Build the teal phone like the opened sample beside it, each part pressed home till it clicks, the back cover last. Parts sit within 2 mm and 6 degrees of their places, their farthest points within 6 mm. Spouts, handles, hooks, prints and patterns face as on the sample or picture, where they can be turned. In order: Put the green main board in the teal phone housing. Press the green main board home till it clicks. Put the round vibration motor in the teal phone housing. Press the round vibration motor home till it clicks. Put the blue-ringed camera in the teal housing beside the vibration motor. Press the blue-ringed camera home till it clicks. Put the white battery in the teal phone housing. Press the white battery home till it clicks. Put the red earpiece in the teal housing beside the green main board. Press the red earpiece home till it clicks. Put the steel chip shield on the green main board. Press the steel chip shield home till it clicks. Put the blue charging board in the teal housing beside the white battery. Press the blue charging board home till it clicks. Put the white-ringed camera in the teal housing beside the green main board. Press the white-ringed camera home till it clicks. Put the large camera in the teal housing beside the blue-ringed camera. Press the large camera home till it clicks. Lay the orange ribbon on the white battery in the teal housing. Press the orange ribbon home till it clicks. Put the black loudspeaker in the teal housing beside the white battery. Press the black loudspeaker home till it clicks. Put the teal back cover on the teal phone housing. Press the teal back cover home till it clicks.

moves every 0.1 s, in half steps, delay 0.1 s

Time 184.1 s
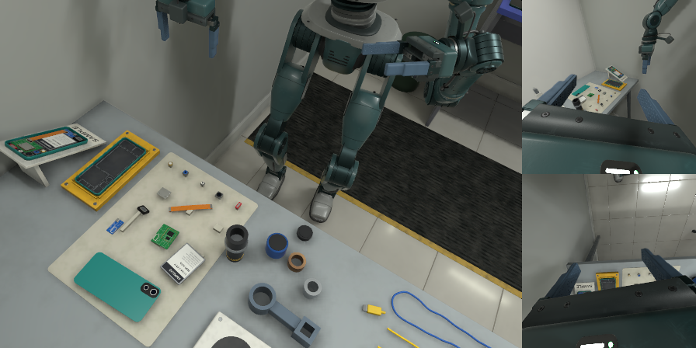C554 R474646439500600499592500461110e472541496 L565613400401507489492536593110e641669447

hold
B501501500
B505505498
B510510496
B515515494
B519519493
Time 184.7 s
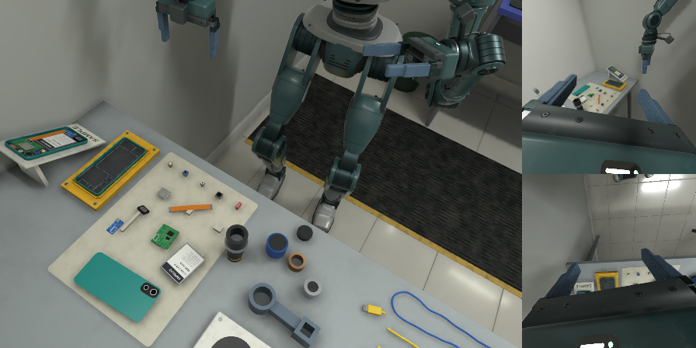C554 R475645437500600499592500461110e473541494 L565613398401507489492536593110e641669444

B524523491
B528527490
B531531489
B534534488
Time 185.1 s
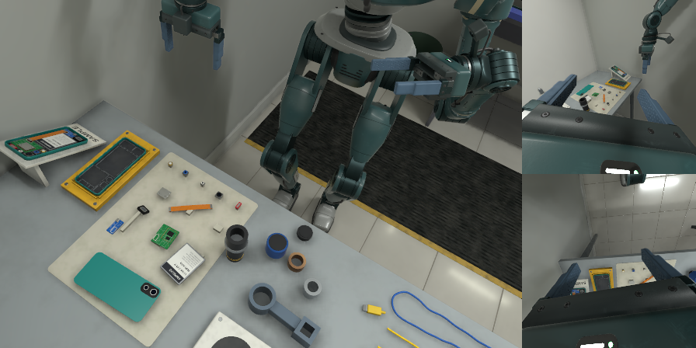C554 R478645428500600499591500458110e478541485 L568613386401507492494536593110e645669431

B537536486
B538537486
B539538486
B539538486
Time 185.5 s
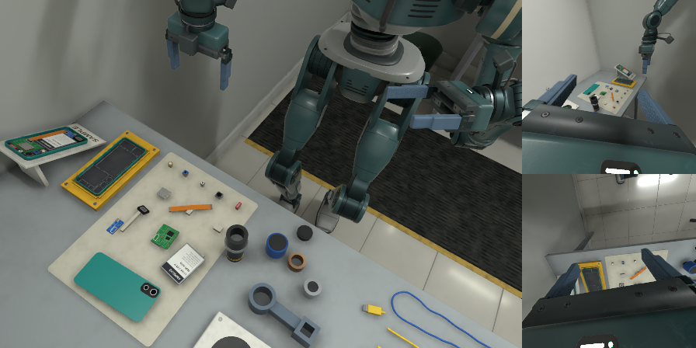C554 R483646412500600499589500455110e485541469 L571613367400507495498536593110e650669409

B539538485
B539538485
B537536486
B534533488
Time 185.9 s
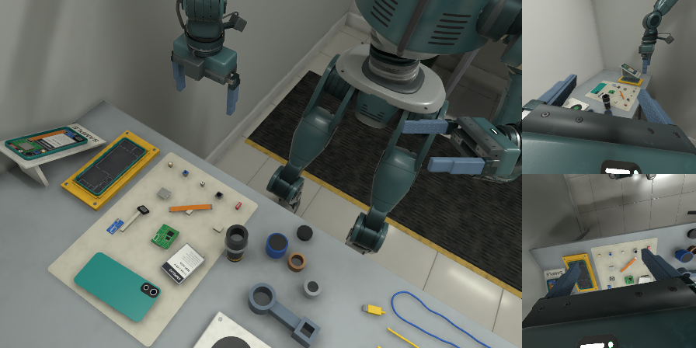C554 R487646395500600499587500451110e492541452 L573613346400507500502536593110e654669385

B531531488
B528528489
B524524491
B521520493
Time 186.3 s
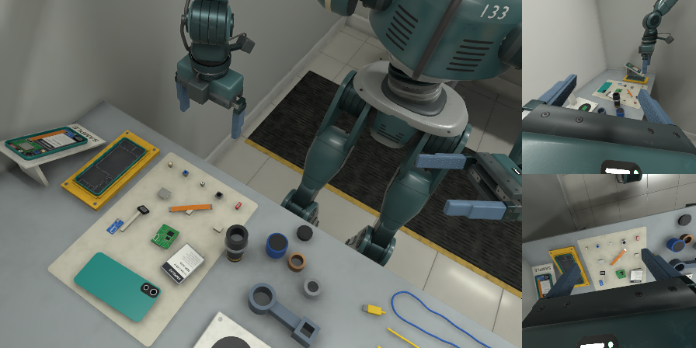C554 R491646381500600499586500448110e497541438 L575613329400507503505536593110e657669365

B516516494
B511511496
B506506498
hold
